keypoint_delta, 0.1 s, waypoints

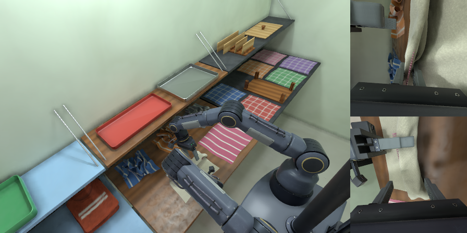R 4 927 644, 29 91 -28, -66 40 63, 72. L -49 973 572, -66 40 64, 29 91 -28, 17. Base. Camera 1013, -7 69 73, 100 10 0

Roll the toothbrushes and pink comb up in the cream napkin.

R505536493501502500500501500 L500499500499498501501507499 B500500500
